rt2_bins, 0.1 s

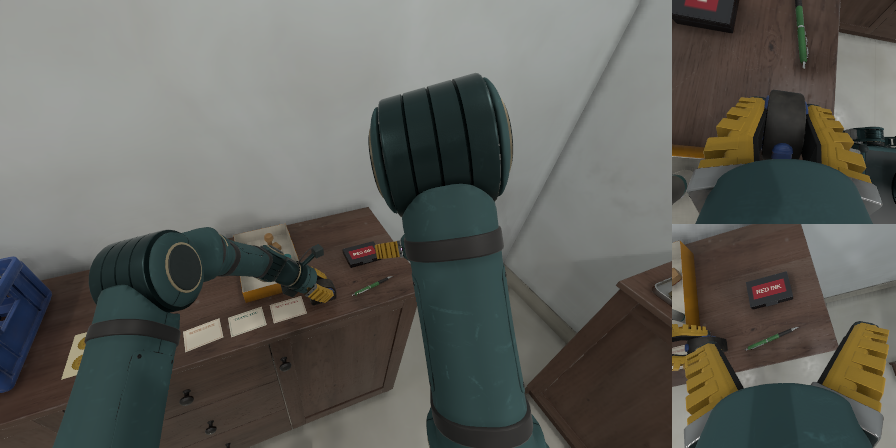R 532 -362 193, 70 -8 -71, -11 -99 0, 87. L 590 -174 47, -1 -67 -74, -100 1 0, 29. Camera 89 -29 716, 72 -26 -65, -34 -94 0

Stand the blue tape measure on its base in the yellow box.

0 128 128 128 128 128 128 0 128 128 138 128 128 128 240
